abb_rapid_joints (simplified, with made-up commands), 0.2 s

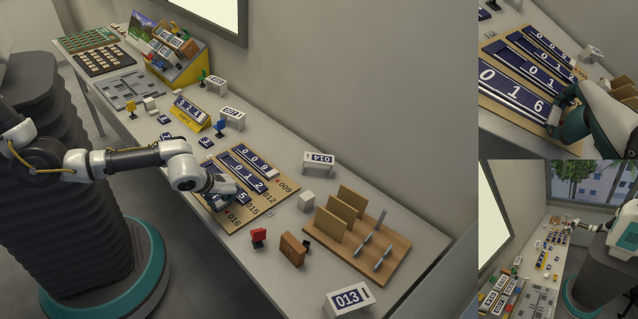R joints 11 19 75 34 -53 -26, 490 -347 32, 0 0 -100, 96 27 0, 36, tips 15 20 125, 23 71 125, 6 71 125, -10 43 56, -22 41 51. Torso joints 458. Base. Camera 327 -931 754, 26 69 -68, 93 -37 -1
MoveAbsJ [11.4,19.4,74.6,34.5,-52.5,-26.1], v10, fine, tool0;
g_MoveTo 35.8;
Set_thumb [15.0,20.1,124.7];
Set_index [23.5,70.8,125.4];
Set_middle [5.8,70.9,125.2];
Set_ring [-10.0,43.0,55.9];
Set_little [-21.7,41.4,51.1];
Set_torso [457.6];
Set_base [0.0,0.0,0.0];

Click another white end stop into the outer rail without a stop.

MoveAbsJ [12.1,19.0,71.2,35.3,-50.6,-28.1], v80, fine, tool0;
g_MoveTo 20.5;
Set_thumb [19.0,57.1,111.7];
Set_index [22.2,52.3,120.5];
Set_middle [5.8,53.1,119.4];
Set_ring [-10.2,43.3,55.7];
Set_little [-21.0,40.5,51.9];
Set_base [0.0,-0.1,0.0];
